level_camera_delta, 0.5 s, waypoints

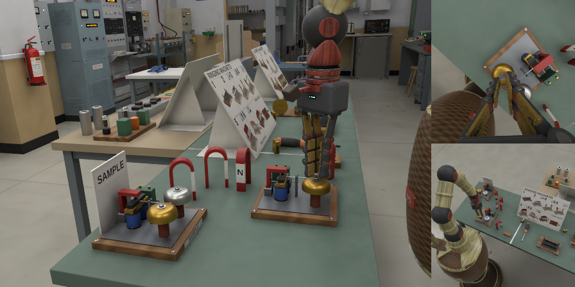R 201 293 727, 0 100 0, -55 0 84, 13. Base. Camera 400, -1 31 95, 100 5 0

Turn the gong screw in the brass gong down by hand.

R492500502500369500500 B500500500
